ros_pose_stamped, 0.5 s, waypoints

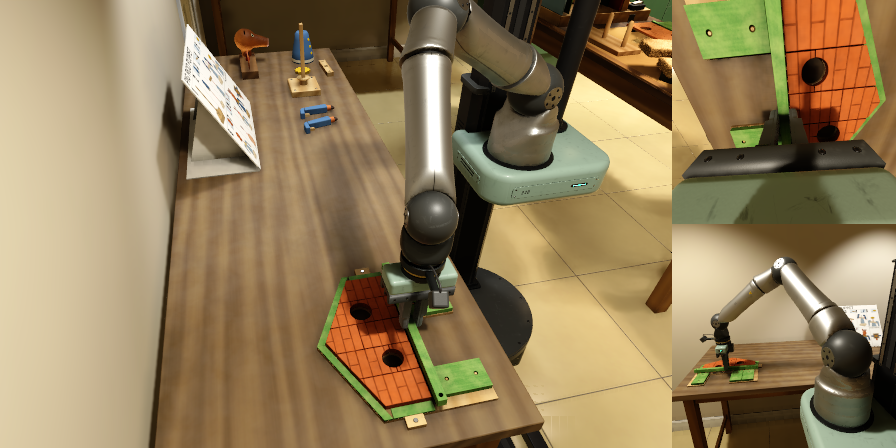R 433 -402 42, 0 -3 -100, 0 -100 3, 14. Base. Camera 926 -638 690, -76 16 -63, 21 98 0
pose: {position: {x: 0.4333, y: -0.4021, z: 0.0416}, orientation: {x: 1.000, y: -0.001, z: 0.000, w: 0.017}}
gripper: {position: 0.0141}
base: {forward: 0.0000, left: 0.0000, turn_left: 0.000}

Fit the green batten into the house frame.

pose: {position: {x: 0.4333, y: -0.4021, z: 0.0316}, orientation: {x: 1.000, y: -0.005, z: 0.000, w: 0.019}}
gripper: {position: 0.0003}
base: {forward: -0.0002, left: 0.0000, turn_left: 0.000}
